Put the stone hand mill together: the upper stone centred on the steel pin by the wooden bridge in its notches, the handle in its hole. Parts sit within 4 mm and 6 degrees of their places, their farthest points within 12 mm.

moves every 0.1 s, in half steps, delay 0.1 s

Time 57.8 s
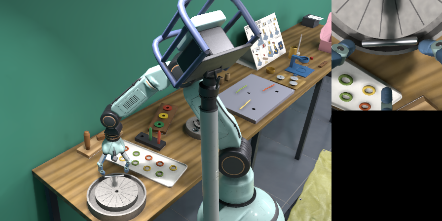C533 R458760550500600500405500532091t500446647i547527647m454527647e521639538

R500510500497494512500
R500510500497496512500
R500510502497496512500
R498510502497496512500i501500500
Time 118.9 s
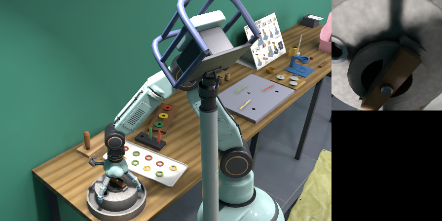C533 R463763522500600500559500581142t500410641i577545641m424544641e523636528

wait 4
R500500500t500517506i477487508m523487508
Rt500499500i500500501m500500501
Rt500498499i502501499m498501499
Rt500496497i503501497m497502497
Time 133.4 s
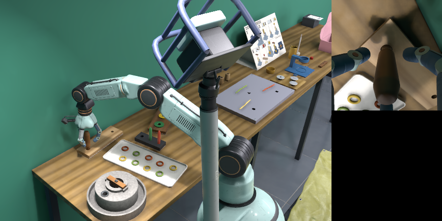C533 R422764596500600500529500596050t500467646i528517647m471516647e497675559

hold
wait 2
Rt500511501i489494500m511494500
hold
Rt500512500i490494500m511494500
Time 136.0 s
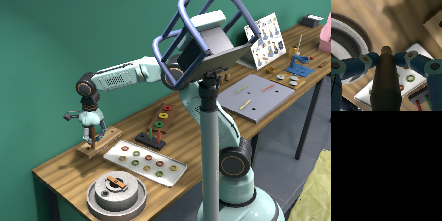C533 R436732556500600501529499596021t500481646i516509646m484509646e517642538

R535492404t500512495i486491492
R537492402
R537492402
R535496400498500500500
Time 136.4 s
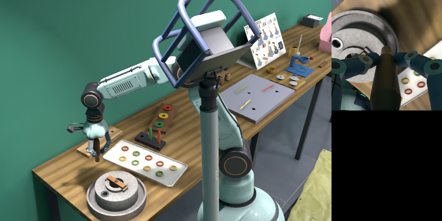C533 R445730535500600501529499596021t500481646i515509646m484509646e525635531

R535502400
R532520415t500511495i487492493
R522546440
R513558465i488492494m512493494
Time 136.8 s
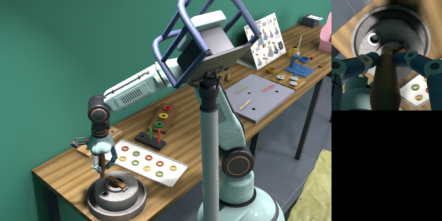C533 R452731514499600501529499596021t500481646i515509646m484509646e531632525

R505556485
R500538496
R500516500
hold
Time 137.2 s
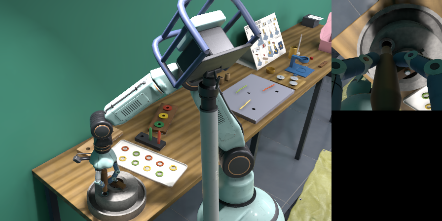C533 R454742509500600500529500596021t500481646i515509646m484509646e527634523

hold
Rt500510496m511493495
R498502500t500518491i479487487m520487488
R498506500t500527484i469481475m531481476
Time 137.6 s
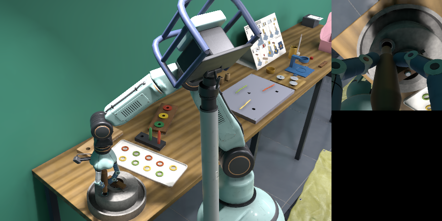C533 R454743510500600500529500596021t500481646i515509646m484509646e527634524

R498510502498500500500t500530481i467480472m533480472
R498514502i467480472m533481472
R500518500
R500522500
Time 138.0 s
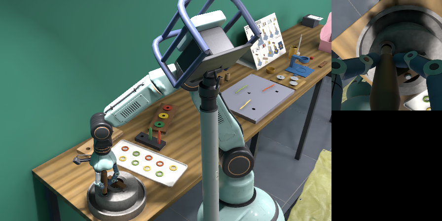C533 R453745510500600499529501596019t500482645i514509645m485508645e525634524

R500526500
R500528500
R500532500
R500534500
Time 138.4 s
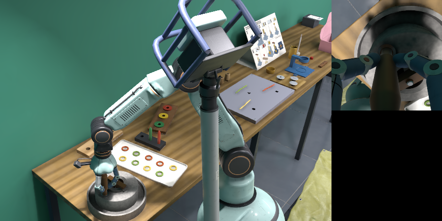C533 R454749510499600499529501596019t500482645i514509645m485508645e523635523

R500534500
R500534500
R500534500
R500534500t500528483m533481474
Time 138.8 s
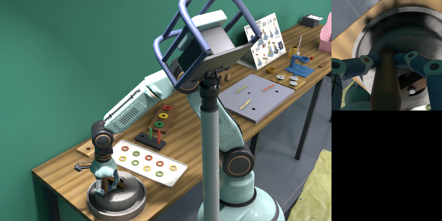C533 R454752510499600499529501596018t500482645i514509645m485509644e521637523

R500528500
R500520500
R500510500
R500500500
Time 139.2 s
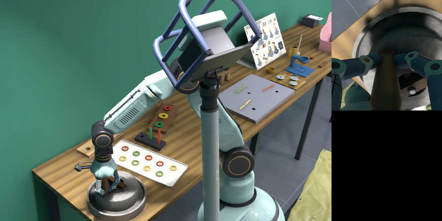C533 R454752510499600499529501596019t500483645i514510644m485509644e521637523

R500496500
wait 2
Rt500522488i474484481m527484481
Rt500508497i490494495m510494495
Rt500499500i501500500m499500500
Rt500497500i502501500m498502500
Rt500495500i504502500m496502500
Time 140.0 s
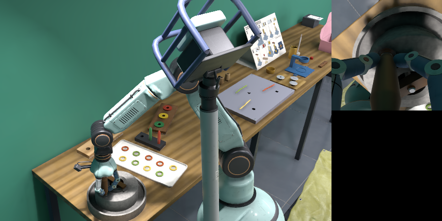C533 R454752510500600499529501596021t500481646i515510645m484509645e522636523

Rt500488500i512506500m489506500
Rt500489501i512506501m489506501
Ri509504501m492505501
hold
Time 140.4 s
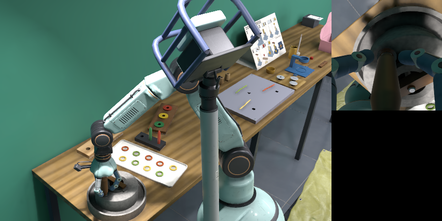C533 R454752510500600499529501596042t500470646i524515646m475514645e522636523

hold
R500496500
R500474500
R500448500
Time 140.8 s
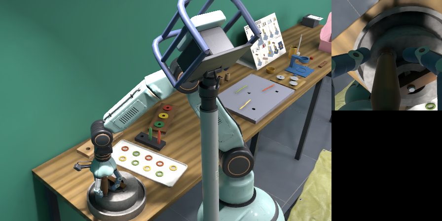C533 R454751510500600499529501596049t500468646i528516646m472516646e522636523

R500422500
R504408502
R524414504
R547428506
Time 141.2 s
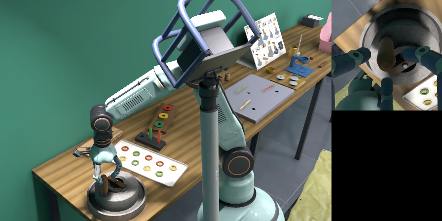C533 R454734510499600499529501596049t500468646i528516646m472516646e530632524

R557456507
R553482507
R532496503
R510500501
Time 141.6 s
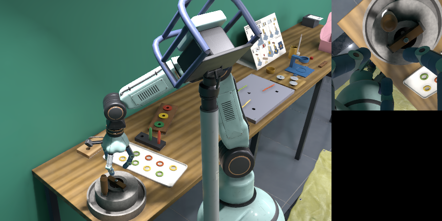C533 R466725511499600499529501596049t500468646i528516646m472516646e543627526

hold
hold
hold
hold
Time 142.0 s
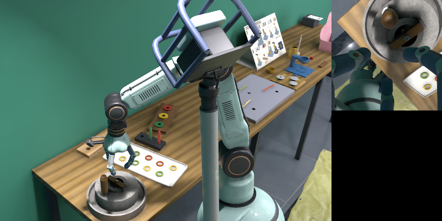C533 R466725511500600499529501596049t500468646i528516646m472516646e544626526

hold
hold
hold
hold
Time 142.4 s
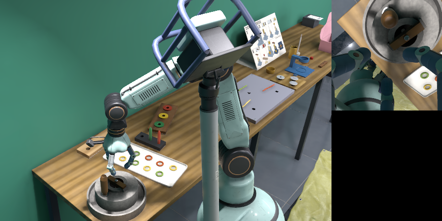C533 R466725511500600499529501596049t500468646i528516646m472516646e544626526

hold
hold
hold
hold
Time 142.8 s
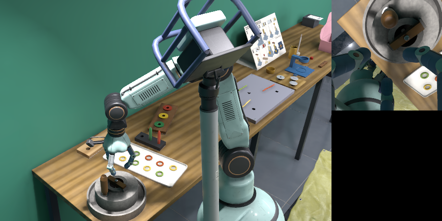C533 R466725511500600499529501596049t500468646i528516646m472516646e544626526

done
